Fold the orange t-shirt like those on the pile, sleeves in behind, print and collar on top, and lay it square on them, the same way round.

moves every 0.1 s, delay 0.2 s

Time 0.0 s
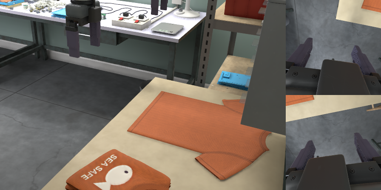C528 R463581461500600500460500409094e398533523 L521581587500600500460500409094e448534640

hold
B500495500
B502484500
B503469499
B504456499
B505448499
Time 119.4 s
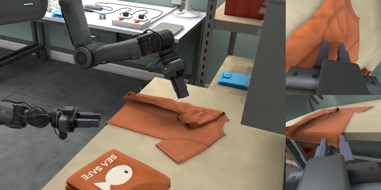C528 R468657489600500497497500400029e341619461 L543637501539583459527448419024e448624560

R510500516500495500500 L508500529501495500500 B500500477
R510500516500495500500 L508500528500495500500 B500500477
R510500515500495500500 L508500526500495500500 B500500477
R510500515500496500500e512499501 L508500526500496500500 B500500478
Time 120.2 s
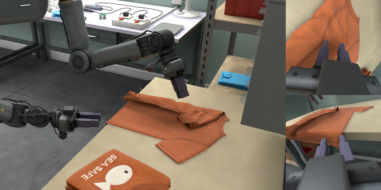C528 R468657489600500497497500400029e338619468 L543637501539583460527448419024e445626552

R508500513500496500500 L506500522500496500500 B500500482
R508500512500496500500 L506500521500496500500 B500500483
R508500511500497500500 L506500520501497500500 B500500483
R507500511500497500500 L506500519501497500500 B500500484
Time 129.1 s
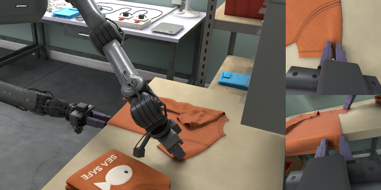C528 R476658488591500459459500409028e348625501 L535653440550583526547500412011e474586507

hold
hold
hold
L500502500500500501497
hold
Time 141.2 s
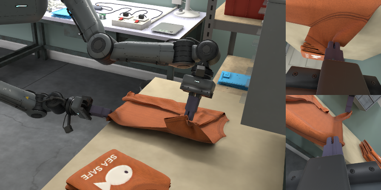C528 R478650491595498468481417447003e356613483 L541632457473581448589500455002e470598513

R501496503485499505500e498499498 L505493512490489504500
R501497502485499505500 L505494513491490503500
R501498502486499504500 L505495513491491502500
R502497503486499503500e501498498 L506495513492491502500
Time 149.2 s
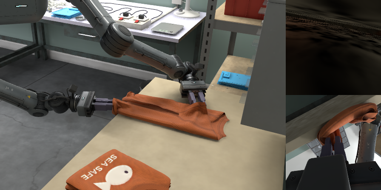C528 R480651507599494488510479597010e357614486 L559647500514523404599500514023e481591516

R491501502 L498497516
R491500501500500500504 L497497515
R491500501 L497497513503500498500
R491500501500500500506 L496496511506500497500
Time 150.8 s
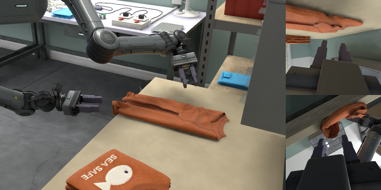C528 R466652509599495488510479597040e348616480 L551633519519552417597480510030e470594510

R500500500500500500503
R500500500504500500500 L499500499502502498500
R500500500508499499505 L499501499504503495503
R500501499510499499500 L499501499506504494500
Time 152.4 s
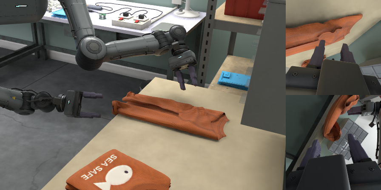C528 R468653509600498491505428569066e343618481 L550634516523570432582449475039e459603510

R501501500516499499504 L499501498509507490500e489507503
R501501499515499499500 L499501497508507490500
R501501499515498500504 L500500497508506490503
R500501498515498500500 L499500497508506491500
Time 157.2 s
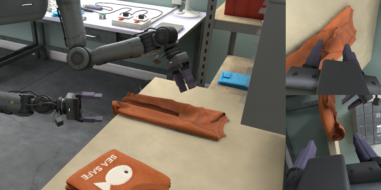C528 R468655508600500497500400500089e343623472 L548635512540579454538439430049e443622547

R493500485500504499500e495499496 L492500471500505500500 B500500524
R492500484500505500500e494498495 L492499470500505500500 B500500524
R492500483500505500500 L492500470500505500500 B500500524
R492500483500505500500 L492500470500505500500 B500500524
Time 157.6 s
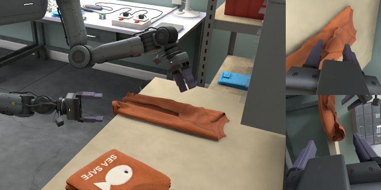C528 R469655508600500497500400500089e347622468 L548635513540579454538440430049e444622554

R491500484500505500500 L492500471500505500500 B500500525
R491500484500505500500 L493499471499504499500 B500500525
R492500484500505500500 L493500471500504500500 B500500524
R492500484500505500500 L492501471500505500500e505498499 B500500524
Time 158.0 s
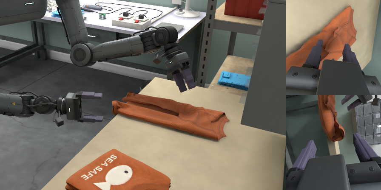C528 R469655508600500497500400500089e349622466 L548635513540579454538440430049e445622558

R493500484500505500500 L493499471500505500500 B500500524
R493500485500504500500 L493499471500505500500 B500500523
R492500485500504500500 L493500471500505500500 B500500523
R492500484500505500500 L492501472500505500500 B500500523
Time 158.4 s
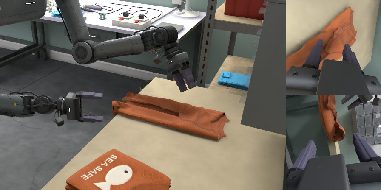C528 R469655508600500497500400500089e353622462 L549635513541579454538440430049e446620564

R493500485500505500500 L493500473499504500500 B500500522
R493500486500504500500e496499495 L494499474499504500500 B500500521
R493500486500504500500 L494500474500504500500 B500500521
R494500485500504500500 L494500475500504500500 B500500521
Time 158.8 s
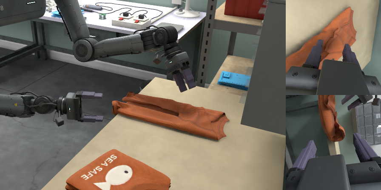C528 R469655508600500497500400500089e355623460 L548635513541579454539439430049e446619567

R493500487500504500500 L494500476500504500500 B500500520
R493500488500504500500 L494500477500504500500 B500500519
R494500488500504500500 L494500478500504500500 B500500518
R495500488500503500500 L495500479500504500500 B500500517
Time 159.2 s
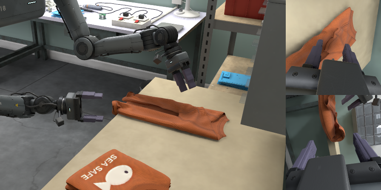C528 R469655508600500497500400500089e359622458 L549635513541579454539440430049e446618569

R495500488500503500500 L495500480500503500500 B500500517
R495500489500503500500 L495500481500503500500 B500500516
R495500491500503500500 L496500483500503500500 B500500514
R495500491500503500500 L496500483500503500500 B500500513
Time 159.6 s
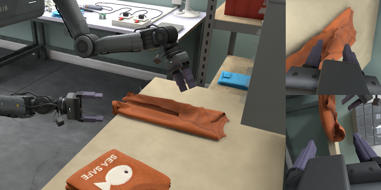C528 R469655508600500498500400500089e361622456 L549635514541579454539440430049e447617571

R496500491500503500500 L496500484500502500500 B500500513
R497500492500502500500 L496500486500502500500 B500500512
R497500494500502500500 L497500487500502500500 B500500511
R497500494500502499500 L498500488500502500500 B500500509
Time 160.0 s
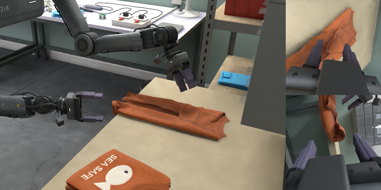C528 R469655508600500497500400500089e363622455 L549635514541579454539440430049e447615573

R497500494500502499500 L498500490500502500500 B500500508
R498500495 L498500492 B500500507
R498500496500501500500 L498500493500501500500 B500500506
R498500497e502498498 L498500495 B500500505
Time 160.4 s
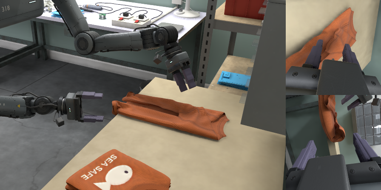C528 R469655508600499497499400500089e365622455 L549635514541579454539440430049e447614573

R499500498 L499500496500501500500 B500500504
R500499498500501500500 L500500497
L500500498 B500500501
R498500496500501500500 L498500493500501500500 B500501501
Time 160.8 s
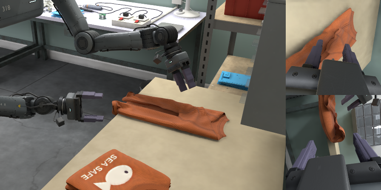C528 R469655508600499498499400500089e367622454 L549635514541579454539440430049e446614574

R497501493 L497500491 B500503500
R496500493 L497499491 B500506500
R496500493 L497500492 B500509500
R496500492 L496500491 B500511500
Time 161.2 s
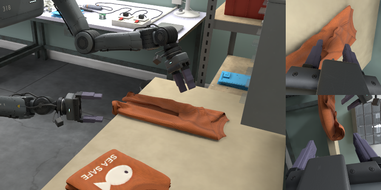C528 R468655507600499497499400500089e366621454 L548635512540579454538440430049e447613574

R496500490 L495500490 B500512500
R495500487 L494500488 B500513500
R495500486 L494500486e501499500 B500514500
R495500487 L495500487e502499501 B500514500
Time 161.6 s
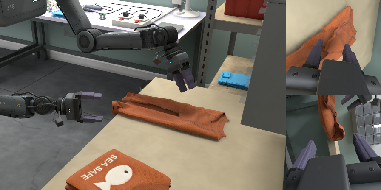C528 R468655507600499497499400500089e366620455 L548635512541579454538440430049e448613577

R495500489 L496500490 B500513500
R495500490 L496500490 B500512500
R496500491 L496500490 B500509500
R497500493 L497500494 B500507500
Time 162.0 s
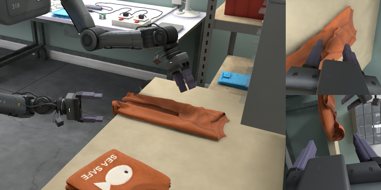C528 R469655507600499497499400500089e366617456 L548635513540579454538440430049e451613583

L498500496
R500500499 L499500498
hold
hold
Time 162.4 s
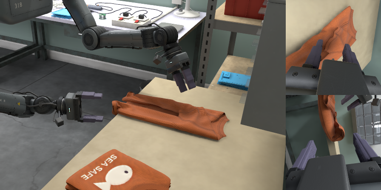C528 R469655508600499497499400500089e366616457 L548635512540579454538440430049e452612585

R500500500
hold
hold
hold
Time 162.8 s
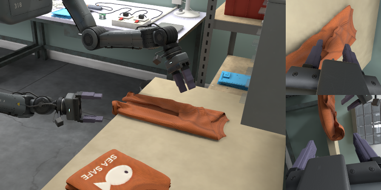C528 R469655507600499497499400500089e366616457 L548635512540579454538440430049e452612585

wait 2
R500501500e500498502 L500501500e500497501
Re501495504 Le499493502
Re501492506 Le499490503
Re501491508 Le499488503
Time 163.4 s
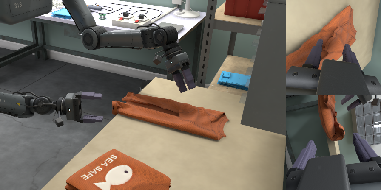C528 R469655507600499497499400500089e366616458 L548635512540579454538440430049e452612585

Re501489509 Le498486503
Re501488510 Le498484503
Re501487512 Le499483504
Re502487512 Le499482504
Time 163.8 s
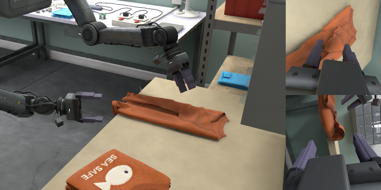C528 R468655507600499497499400500089e366612461 L548635512540579454538440430049e452606586

Re502488512 Le499482503
Re501488512 Le499483502
R500500500e501489511 Le500484502
Re501491510 L500499500e500486502
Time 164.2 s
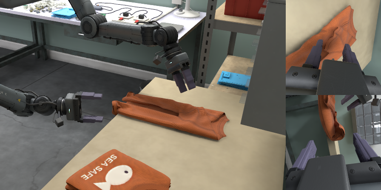C528 R469655507600499497499400500089e367605467 L548635512540579454538440430049e451597588

Re501493508 Le500489501
R500499500
Re501497502 Le500496500
hold
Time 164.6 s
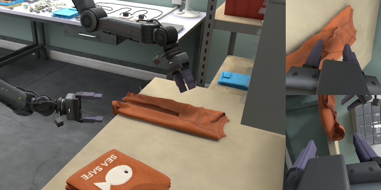C528 R469655507600499497499400500089e368602471 L548635512540579454538440430049e451592588

hold
hold
hold
L496498502501503497500
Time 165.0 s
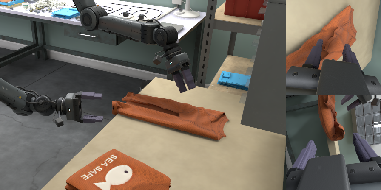C528 R469655507600499497499400500089e368601471 L548635512540579454538440430049e451591588

R500500500 L492496504503506494503
L490497506504507493500
L490497505504507493500
L490497505504508493500
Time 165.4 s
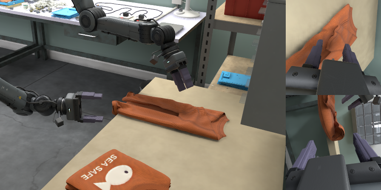C528 R469655507600499497499400500089e368601471 L546634513542578454531440426049e450593590

L490496505504508493500
L489497506504508492500
L489497507504509492500
L488497506504509492500
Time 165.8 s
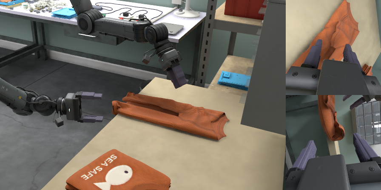C528 R469655507600499497499400500089e368601471 L542632516546576454515442420052e446597596

L488497506504509491503
L488498506504509491500
L487498506505510491504
L487498506505510491500
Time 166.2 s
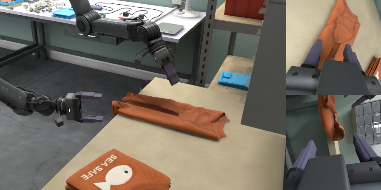C528 R469655507600499497499400500089e368601471 L535631519550572451493448415052e442602606

L487498506505510490505
L486498506505510490500
L486498507505510490500e500501526
L486499507505511490500
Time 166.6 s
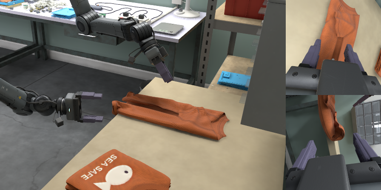C528 R469655507600499497499400500089e368601471 L529630522553568449473457414057e441604616

L486499507506511490500
L485499506506511489500
L485499506505511489504
L485499506505511489500
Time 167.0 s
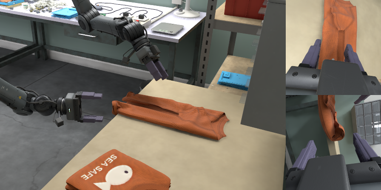C528 R469655507600499497499400500089e368601471 L524630524554565447455469416057e441603625

L485500507506510488507
L484500507507509487500
L483500507507508486500
L483501507506507486500
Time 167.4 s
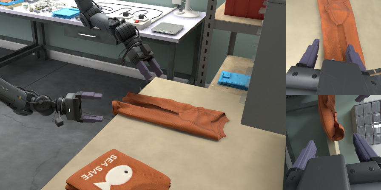C528 R469655507600499497499400500089e368601471 L516629528557559443436489424064e441601638

L483502508506507486505
L483503508507508486500
L483504507507508486500
L483504507506508486500
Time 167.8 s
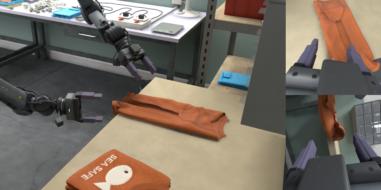C528 R469655507600499497499400500089e368601471 L509630531562552442428508431069e440600645

L483504507506508486504
L484505507507507486500
L484505506507507486503
L485505505506508486500
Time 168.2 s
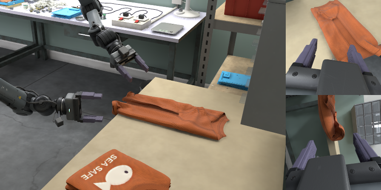C528 R469655507600499497499400500089e368601471 L502632534565545439425531442073e439598652

L486506505506508486500e500496508
L487506505507507486500
L488506504507507486504
L489507503506507487500
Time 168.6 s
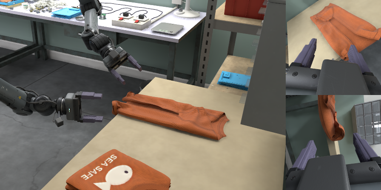C528 R469655507600499497499400500089e368601471 L494634537567536435429555457076e438596656

L491507503506506487500
L493506503506504486500
L493507502506503486500
L493508501506502486500
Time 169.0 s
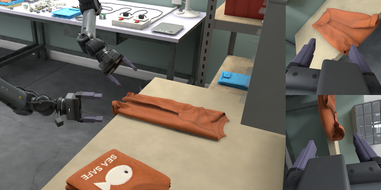C528 R469655507600499497499400500089e368601471 L490637538568528432439573469080e436596657

L493509501506502486504
L494510502506502487500
L494510502505502487500
L495510501505502488500
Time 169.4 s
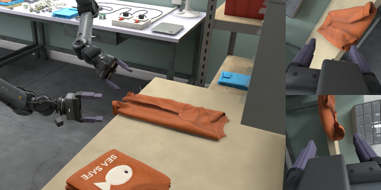C528 R468655507600499497499400500089e368601471 L487641539570520432453585478080e434598656

L494511500505502488500
L495511500505502488500
L496512500505502489500
L497511500505502489500
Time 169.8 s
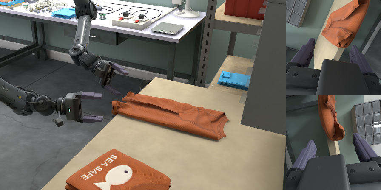C528 R469655507600499497499400500089e368601471 L485646539571511431472595487084e432600652

L497511499505501489503
L497511500505501490500
L496510499504502490504
L498510500504502490500
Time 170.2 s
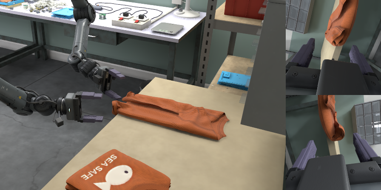C528 R469655507600499497499400500089e368601471 L483651539571505430488599495087e430602647

L499509499504501492500
L499505499502500495500
hold
hold
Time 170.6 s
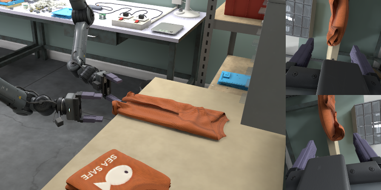C528 R469655507600499497499400500089e368601471 L483655539570500428500600500088e429604644

hold
R503500500 L503500499
R505500499500500500497 L504500497500500500497
R507499498 L506500495500500500497
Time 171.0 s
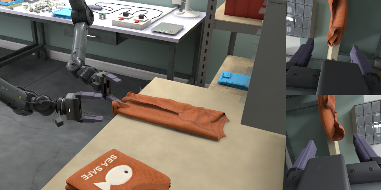C528 R469655507600499497499400500089e368601471 L482655539570500428500600500088e429604643

R509499498 L508500494
R511500498500500500497 L509500493
R512500499500500500497 L510500493500500501497
R513500499 L510500492
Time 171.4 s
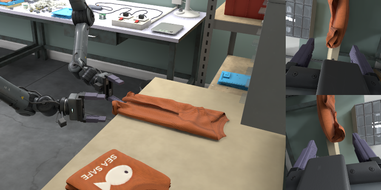C528 R472655506600499497499400500085e369601472 L485655536570500428500600500085e430604641

R514500498 L511500492
R513500497 L511500492
R512500498500500501500 L510500492
R511500499 L508500493500501500500
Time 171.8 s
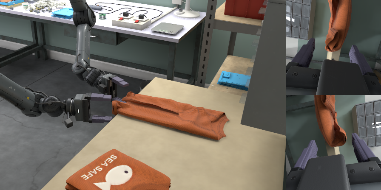C528 R479655505600499497499400500083e373601473 L491655533570500428500600500083e432605637

R510500499500500500497 L508500494500501500497
R508500499 L506500496
R505500499 L504500497
R502500499 L502501498
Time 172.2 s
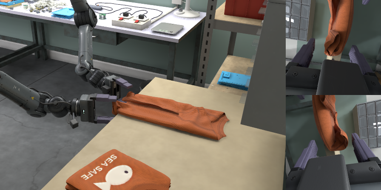C528 R483655505600500497500400500083e375601474 L494655530569500428500600499083e434605635

hold
hold
R500500500500500500488 L500499500500500500488
hold
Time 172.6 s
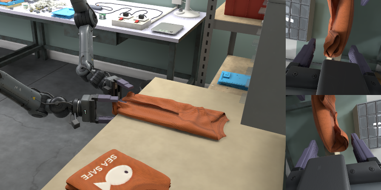C528 R484655505600500497500400500080e376601474 L495655529569500428500600500080e434605634

hold
R500499500500500500488 L500500500500500500488
hold
R500500500500500500490 L500500500500500500490
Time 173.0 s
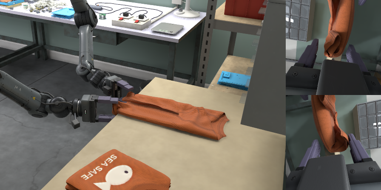C528 R484655505600500497500400500056e376601474 L495655529569500428500600500056e434605634

R499500500
R499499501500500500490 L499499501500500500490
R498500501 L498499501
R498500501500500500490 L498500501501500500490e503499500
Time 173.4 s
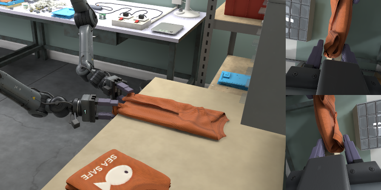C528 R484654505600500497500400500039e376601474 L495655529569500428500600500039e434605634

hold
R500499500 L500499500
hold
R499500500500500500490 L499500501500500500490
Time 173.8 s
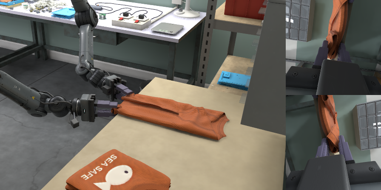C528 R483654505600500497500400500026e376601474 L494655530569501428500600500026e435604635

R499500500500500500490 L499500500499500500490
hold
L500500500
R501500500500500500492 L500500501501500500492
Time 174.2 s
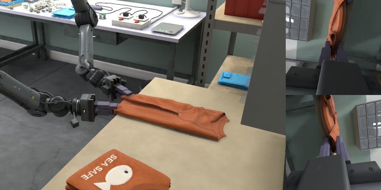C528 R483654505600500497500400500016e375601474 L494654530569500428500600500016e435604635

hold
L500500500500500500500
hold
L500499499
